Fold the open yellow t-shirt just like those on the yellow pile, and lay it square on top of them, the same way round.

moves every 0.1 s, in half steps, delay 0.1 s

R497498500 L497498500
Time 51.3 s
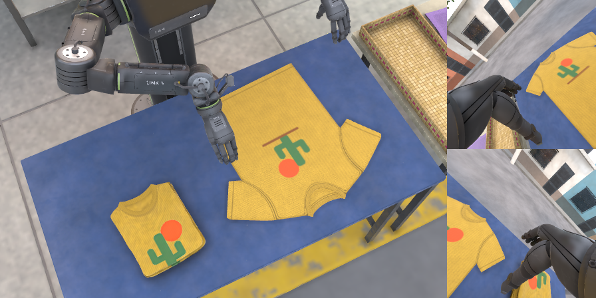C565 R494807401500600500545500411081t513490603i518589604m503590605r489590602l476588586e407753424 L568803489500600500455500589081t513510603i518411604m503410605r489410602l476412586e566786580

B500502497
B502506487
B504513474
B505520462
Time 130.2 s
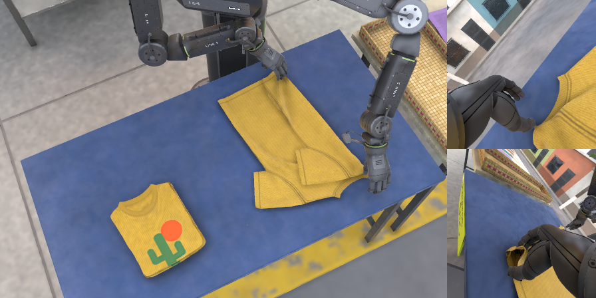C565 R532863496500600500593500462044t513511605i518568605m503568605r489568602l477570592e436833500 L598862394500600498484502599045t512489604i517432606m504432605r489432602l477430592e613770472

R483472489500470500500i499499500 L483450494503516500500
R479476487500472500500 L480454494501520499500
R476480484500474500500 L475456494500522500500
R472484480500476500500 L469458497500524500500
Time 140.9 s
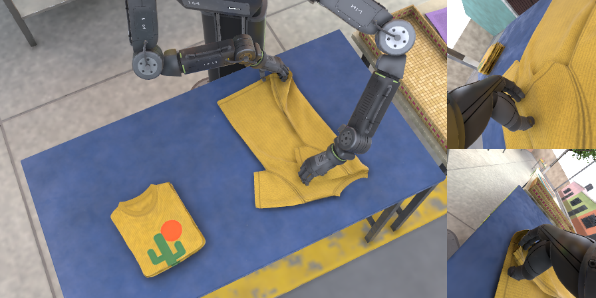C565 R531869493504599487597500526044t513511605i517568605m503568605r489568602l477570592e434823480 L559869403502599486599500513039t513487604i517435605m504435605r489434602l477432592e605779461

R507502504 L499506501
L497506503
R504500504
Ri501500500
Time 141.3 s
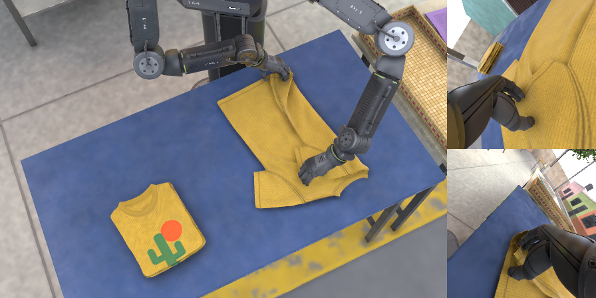C565 R532869494504599487597500526044t513511605i517567605m503568605r489568602l477570592e435824481 L559870403502599486599500513039t513487604i517435605m504435605r489434602l477432592e605779461

hold
Li501499500
Lt500500501
R499500501
Rt500502500i500498500m500499500r500498500l500498500 Lt500498501i500501501m500502500r500502500l500502500
Rt500505500i499495500m500495500r500495500l500495500 Lt500495500i500504500m500505500r500505500l500505500
Rl500495500 Lt500494500i500505500m500505500r500505500
Rt500505500i500495500m500495500r500495500l500495500 Lt500493500i500506500m500505500r500505500l500505500
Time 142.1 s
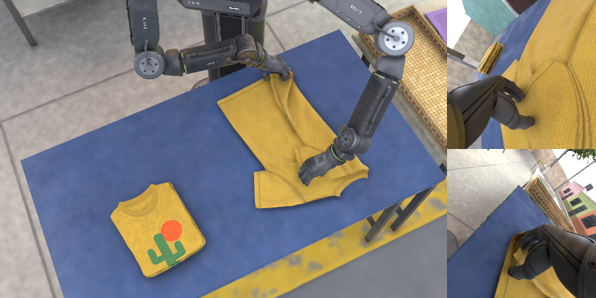C565 R533869494504599487597500526041t513513605i518566605m503566605r489566602l477568592e436824481 L559870403502599486599500513038t513486605i517436606m504437605r489436602l477434592e605779461

Rt500505500i500495500m500496500r500495500l500495500 Lt500494499m500505500r500506500l500505500
Rt500505500i500495500m500496500r500495500l500495500 Lt500493499i500506500m500505500r500505500l500505500
Rt500505500i500495500m500496500r500495500l500495500 Lt500493500i500507500m500505500r500506500l500505500
Rt500505500i500495500m500496500r500495500l500495500 Lt500495500i500507500m500505500r500506500l500505500
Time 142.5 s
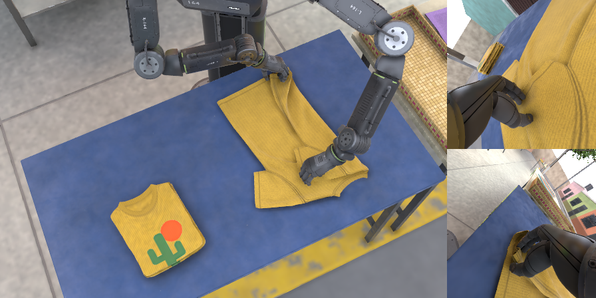C565 R533869494504599487597500526029t513519605i518560605m503560605r489560602l477561592e436824481 L559870403502599486599500513027t512480605i517438606m504443605r489443602l477441592e605779461

Rt500505500i500495500m500496500r500495500l500495500 Lt500495500i500503499m500506500r500506500l500505500
Rt500505500i500495500m500496500r500494500l500495500 Lt500494500m500506500r500506500l500505500
Rt500505500i500495500m500496500r500494500l500495500 L501504501t500494500m500506500r500506500l500505500
Rt500505500i500494500m500496500r500494500l500495500 Lt501493500m500506500r500506500l500505500
